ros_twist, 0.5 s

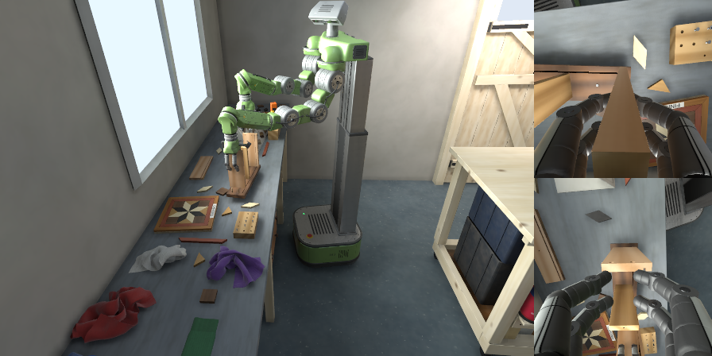R 511 190 1106, 1 0 -100, -96 29 -1, 26, tips 18 -21 146, 18 21 146, -18 21 146, -18 -21 146. L 583 449 1009, 0 0 -100, 29 96 0, 7, tips 18 10 145, 18 -12 146, -18 -12 146, -18 11 146. Base. Camera 482 1773 1729, -3 -86 -51, -100 7 -5

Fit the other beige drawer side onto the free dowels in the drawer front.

right_twist: {linear: {x: 0.000, y: 0.001, z: 0.000}, angular: {x: 0.00, y: 0.00, z: 0.00}}
right_gripper: {position: 0.027}
right_thumb: {thumb_x: 0.000, thumb_y: 0.000, thumb_z: 0.000}
right_index: {index_x: 0.000, index_y: 0.000, index_z: 0.000}
right_middle: {middle_x: 0.000, middle_y: 0.000, middle_z: 0.000}
right_ring: {ring_x: 0.000, ring_y: 0.000, ring_z: 0.000}
left_twist: {linear: {x: 0.001, y: 0.000, z: 0.000}, angular: {x: 0.00, y: 0.00, z: 0.00}}
left_gripper: {position: 0.000}
left_thumb: {thumb_x: 0.000, thumb_y: 0.001, thumb_z: 0.003}
left_index: {index_x: 0.000, index_y: 0.000, index_z: 0.002}
left_middle: {middle_x: 0.000, middle_y: 0.000, middle_z: -0.002}
left_ring: {ring_x: 0.000, ring_y: -0.001, ring_z: -0.002}
cmd_vel: {linear: {x: 0.000, y: 0.000}, angular: {z: 0.000}}
